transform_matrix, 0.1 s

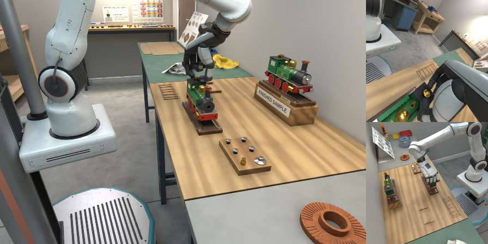R 511 -90 972, 1 0 -100, -21 98 0, 15, tips 24 41 155, 24 92 157, 9 62 105, -14 57 93, -30 55 85. Base. Camera 89 -829 1260, 39 79 -48, 90 -44 1
matrix: -0.977 -0.211 0.010 0.511 -0.211 0.977 0.001 -0.090 -0.010 -0.001 -1.000 0.972; gripper: 0.015; thumb: 0.024 0.041 0.155; index: 0.024 0.092 0.157; middle: 0.009 0.062 0.105; ring: -0.014 0.057 0.093; little: -0.030 0.055 0.085
base: 0.000 0.000 0.000

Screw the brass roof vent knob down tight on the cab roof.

matrix: -0.978 -0.208 0.001 0.510 -0.208 0.978 -0.003 -0.089 0.000 -0.003 -1.000 0.971; thumb: 0.025 0.040 0.155; ring: -0.014 0.056 0.093
